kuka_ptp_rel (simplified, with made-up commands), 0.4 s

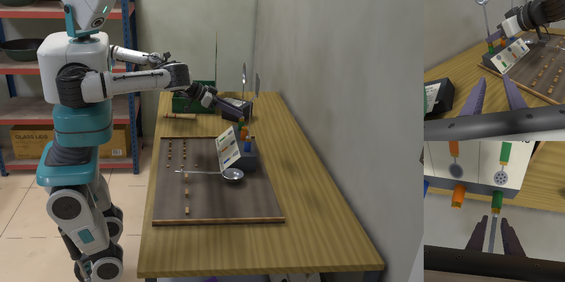R joints 93 -6 -114 79 -146 79 -69, 637 54 156, 88 -11 -47, 12 99 0, 30. L joints -16 77 3 113 -52 34 117, 476 267 160, 56 -71 -43, -79 -62 1, 39. Torso joints 383. Base. Camera 219 -1427 794, 18 87 -45, 98 -19 2

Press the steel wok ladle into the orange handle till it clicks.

R: PTP_REL {A1 3.69, A2 7.38, A3 3.37, A4 15.28, A5 5.66, A6 5.39, A7 1.56}
L: PTP_REL {A1 0.14, A2 0.05, A3 -0.15, A4 0.03, A5 -0.04, A6 -0.06, A7 0.08}
